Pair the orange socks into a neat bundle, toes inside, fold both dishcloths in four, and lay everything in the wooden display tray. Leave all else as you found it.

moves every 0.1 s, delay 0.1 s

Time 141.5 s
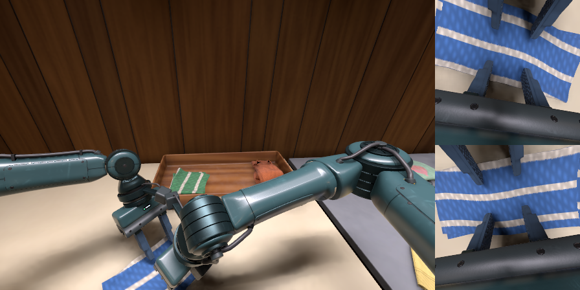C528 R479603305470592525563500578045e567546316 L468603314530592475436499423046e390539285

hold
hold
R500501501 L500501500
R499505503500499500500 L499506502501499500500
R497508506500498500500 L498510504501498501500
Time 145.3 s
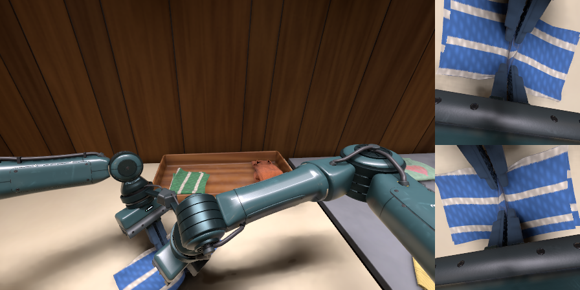C528 R477604308471593524563500578003e566547317 L468604315530592476437500422003e390540286

hold
hold
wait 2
R500479500 L500479500
R500458500500500501500 L500458500e499480496
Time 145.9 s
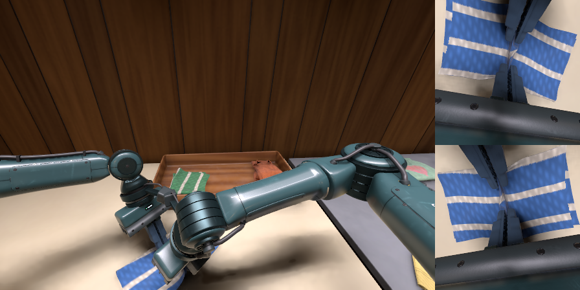C528 R477603308471593524563500578003e566547316 L468602315530592475437500422003e391540286

R502450501501499501500 L502449501501499500500e500476496
R507453504501497500500 L506453503500497500500e502480498
R520462514501489499500 L517462510500489499500e509483504
R535473523501482499500 L530472517501482499500e516483509
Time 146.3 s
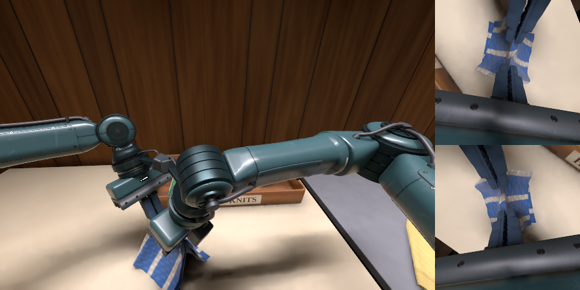C528 R479582309469592524559499580003e568537316 L470582316531592477441500420003e391531285

R544479529502477499500 L539478521502477499500e521482512
R546481531503475499500 L541480523503475499500e525482513
R546481532503474498500 L542480523503474499500e527480512
R546482532503474498500 L542480523503474499500e531479511
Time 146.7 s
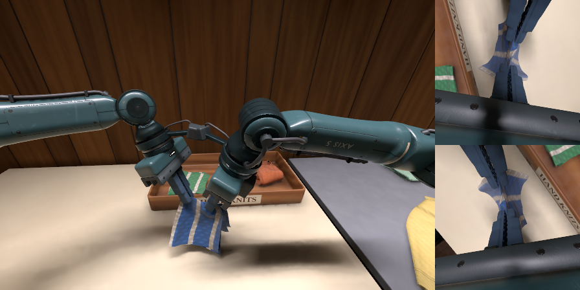C528 R497573322463592515529496596003e590536310 L486572325538592492471504404003e399524290

R546481532503474499500 L543481523503475500500e535477510
R543482530503476499500 L540482521503476500500e536478508
R527489519502485499500 L525488513502484500500e523485504
R509497507501494499500 L508496505e507496501
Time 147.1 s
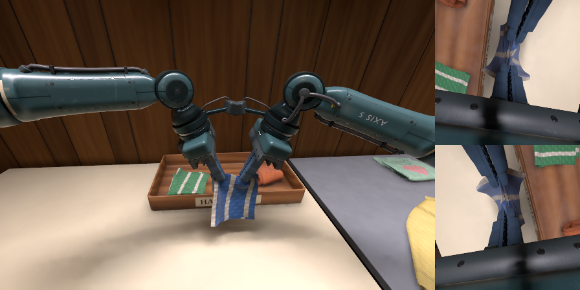C528 R515564335460592505495493600003e602538303 L503564334538592509506507400003e414514294

Le500499499
L498501501
R500501499500500500500
hold
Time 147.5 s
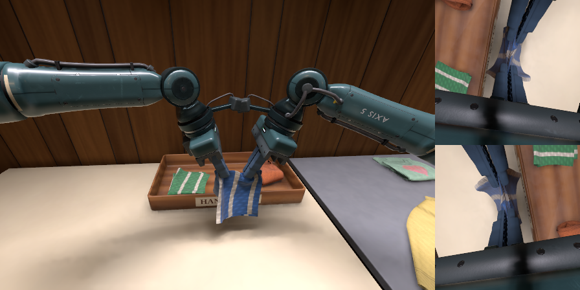C528 R516564336461592504492492599003e602538302 L504563335538592510508508401003e416513295

hold
R500500500
hold
hold
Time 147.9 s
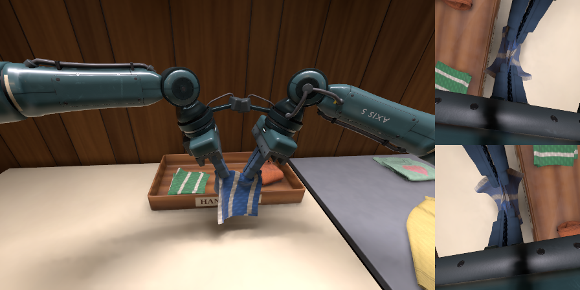C528 R516564336460592504492492599003e603538302 L504563335538592510508508401003e417513295

hold
hold
hold
hold
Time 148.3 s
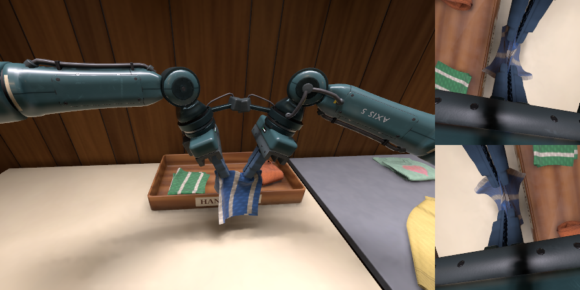C528 R516564336460592504492492599003e603538302 L504563335538592510508508401003e417513295

hold
hold
hold
hold
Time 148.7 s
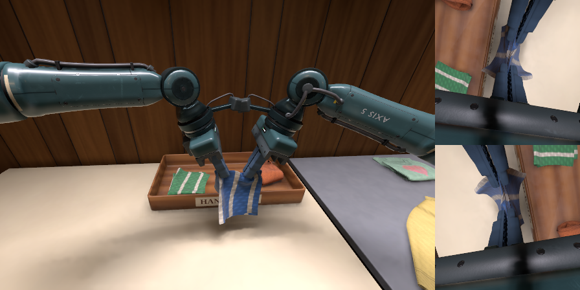C528 R516564336460592504492492599003e603538302 L504563335538592510508508401003e417513295

hold
hold
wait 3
R501511493498500499500 L500512493498500500500
R503522487496500499500 L502522488496500500500
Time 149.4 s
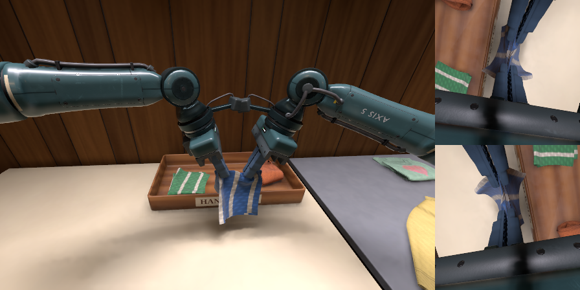C528 R516564336460592504492493599003e603538302 L504564334538592510508508401003e417513295

R503528490495500500500 L501528491495500500500
R502526498496500500500 L500527499496500500500
R500521510497500499500 L498522510
R499513520 L497514520499500500500e505510506
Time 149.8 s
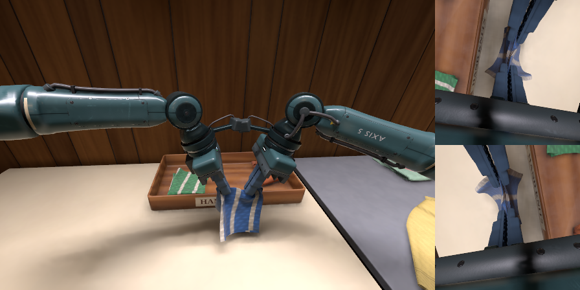C528 R517575333461592498492499600003e605543301 L505575332539592504508501400003e416518297

R499508526 L496508527e508508506
R499505530 L496505530e510509507
R499505531 L496506531e511510507
R499507530 L496507531e513510507
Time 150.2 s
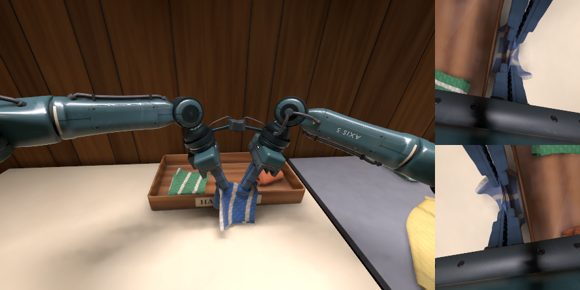C528 R516579344461592497492500600003e600545304 L504578343539592503508500400003e420522300

R499512528502500500500 L496512529502500501500
R499516527503500500500 L496516527503500501500
R499519526504500499500 L496519526504500501500
R499519525504500499500 L496519526504500501500
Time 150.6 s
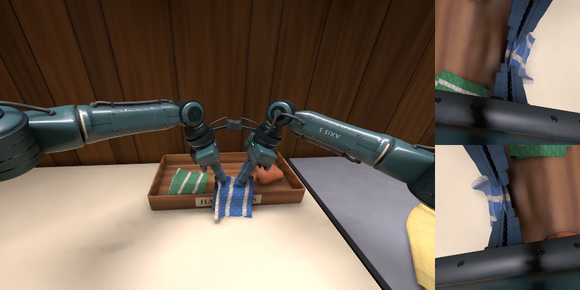C528 R515584356460592499492498600003e594547308 L504583355539592505508502400003e425527303

R500519524504500499500 L496519525504500501500
R500519524505500500500 L496519524505500500500
R500519523505500500500 L496519524506500501500
R500519523506500499500 L495518524506499501500e509510503
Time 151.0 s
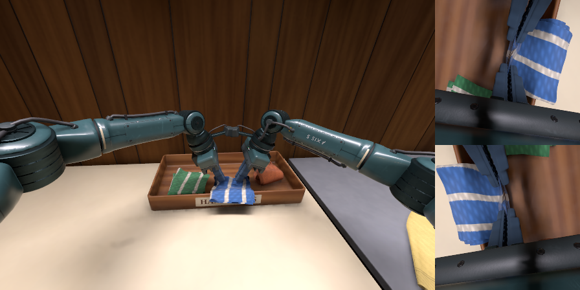C528 R514592366460591505492492599003e590550310 L503591365539592511507508401003e429534305

R500517523507500499500 L495517524507499501500e508508502
R500514524508500500500 L495514524508500501500e509508503
R500512524507500500500 L495512525507500502500
R500510524506500499500 L495509525507500501500
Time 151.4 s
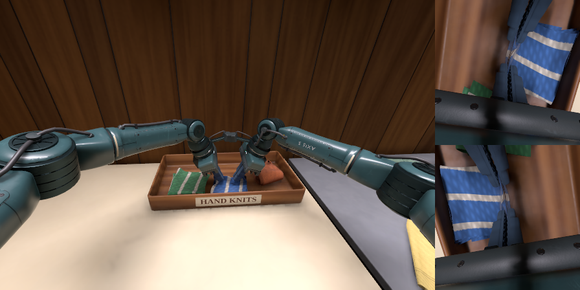C528 R513598376459590513492482598003e586554311 L502598375538590519507518402003e433538306

R500508524506500499500 L495508525507500501500
R500506523506500499500 L495506524506499501500
R501504515 L496504515
hold
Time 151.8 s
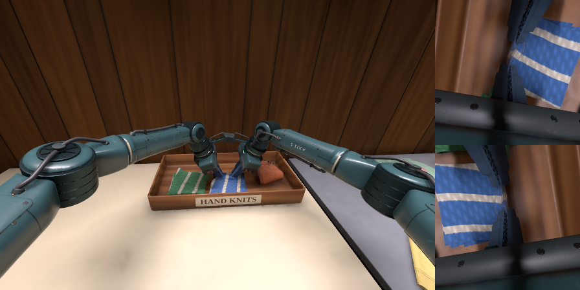C528 R513601385459589520492475596003e580555313 L502601384538589526507525403003e439543307

R502502501 L496501502501500501500
hold
R500500500500500500500 L500500500500500500500
hold
hold
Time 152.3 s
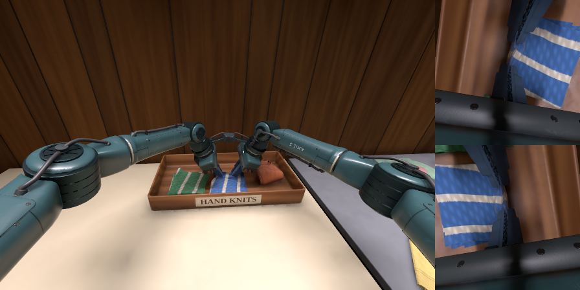C528 R513601386459589520492474596003e580555313 L502601384538589526507526404003e440543307

hold
L500500500
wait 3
R500500500500500500510 L500500500500500500510
R500500500500500500509 L500500500500500500509
hold
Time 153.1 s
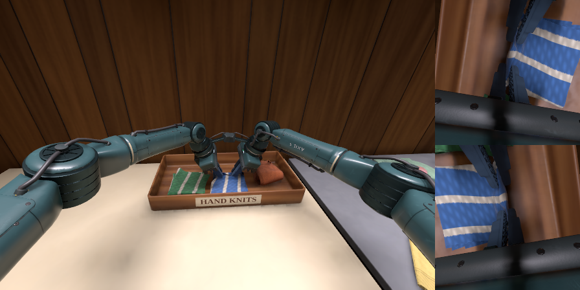C528 R513601386459589520492475596009e580555313 L502601384538589526507526404011e440543307

hold
R500500500500500500506 L500500500500500500506
R500501506 L498500507
R501502514501501499505 L496501516501500501508
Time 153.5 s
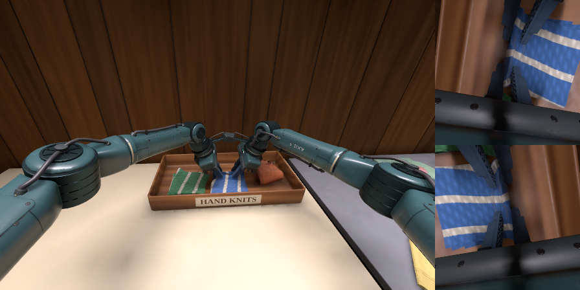C528 R513601386459589520492475596018e580555313 L502601385538589526507526404016e440543307

R501502518 L497502519
R500503516 L498503516500500501500
R499503510 L499503510
hold
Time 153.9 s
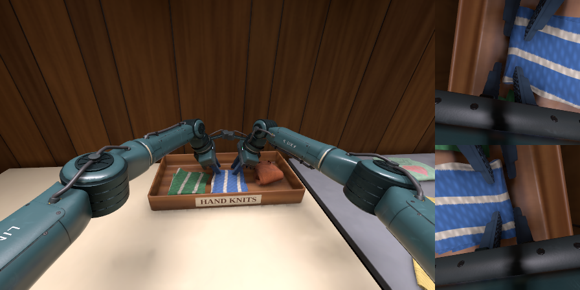C528 R513602393460589521493474596020e573555315 L500602392537589526507526404020e452547307

hold
hold
hold
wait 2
L500500501
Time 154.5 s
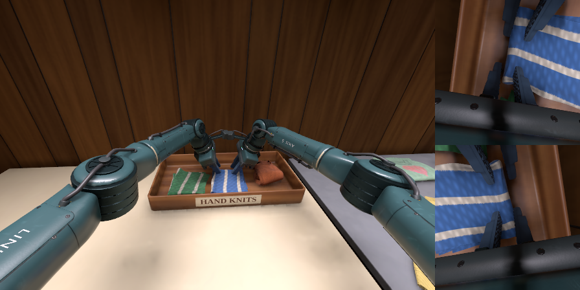C528 R512602393460589521493474596020e571555315 L500602392536589527507526404020e456548307

hold
hold
hold
hold
R501486496499500500500 L501485496
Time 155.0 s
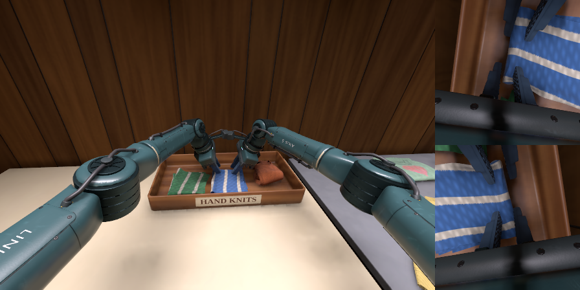C528 R512602393460589521493474596020e571555315 L500602392536589527507526404020e457549307

R502470489498500500506 L501469489499499499506
R502460478496500500500 L500461478496499499500
R502463467493500500510 L502464467492500499511e468470499
R506471460491500498500 L499471459490500501500e468469495
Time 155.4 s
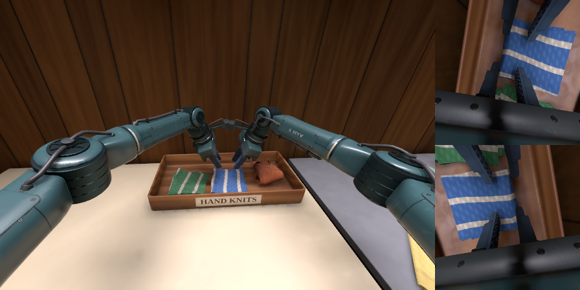C528 R513590386460590517493478597031e576550315 L501589386537590524508522403030e445541307

R511478455491501495512 L494479453490499504512
R516485452492501492500 L489486450491499506500
R520491451492500491513 L486492449491500508513
R522494451492500490500 L484495449491500509500e477479490
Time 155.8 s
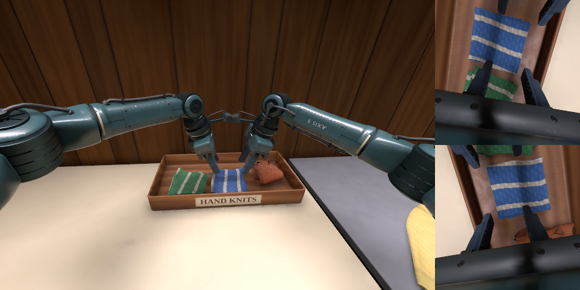C528 R519581367468595507493490599051e588545311 L498581365531594512508510401051e431529305

R521495452493500490514 L482495450492500509515e478478488
R520494456495500491500 L471494453493500509500
R519495460497500492517 L460495457495500508517
R518496464498500492500 L450495460497500507500
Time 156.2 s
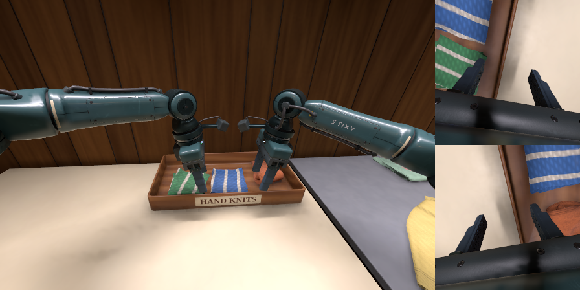C528 R528578348481598500492499600074e598542306 L488578345518598503508502400075e420520299

R517496466499500492518 L445495461498500507518e455488472
R517496466499500493500 L443496462499500508500e457489468
R517495466500500493518 L443496462499500508518e458494465
R517495467500500493500 L442496463498500507500e458500462
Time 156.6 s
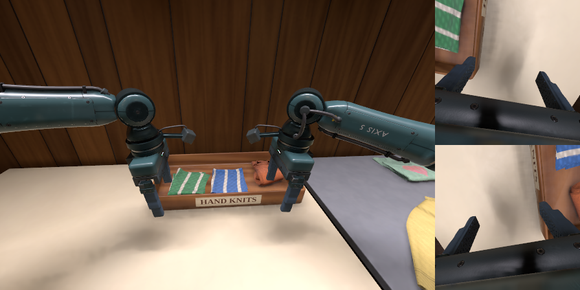C528 R536577333492600500492500600101e606540300 L465576328508600502508502400102e401515287

R516495470500500493500 L446496465498500507500e463503463
R510497481 L466498478e478503476
L488499493
hold
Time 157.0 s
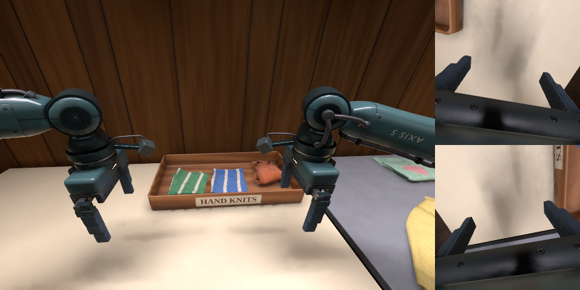C528 R542575323500600501493499600110e611538296 L447575316501600501508501400110e386516272

hold
hold
hold
hold
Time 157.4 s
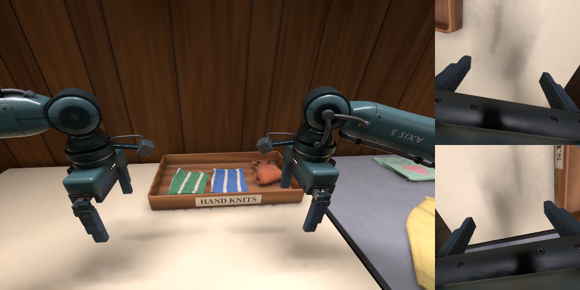C528 R542575323500600500493500600110e611538296 L447575316500600500508500400110e386516272

hold
hold
hold
hold
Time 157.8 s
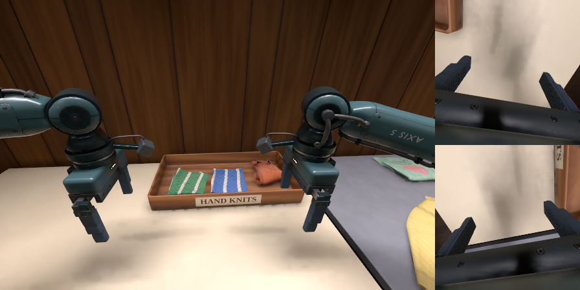C528 R542575323500600500493500600110e611538296 L447575316500600500508500400110e386516272

done
